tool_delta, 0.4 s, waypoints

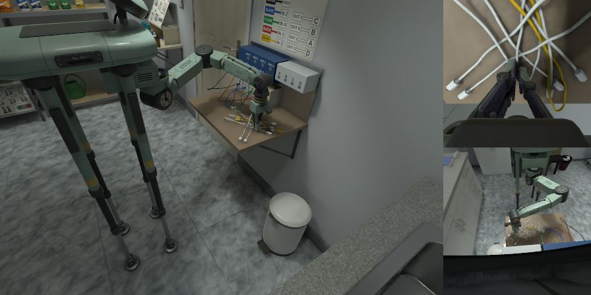R 203 666 1008, 0 100 0, 86 0 51, 4. Base. Camera 1495, 2 63 78, 100 -2 0

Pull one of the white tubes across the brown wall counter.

R479500492500500500496 B500499500
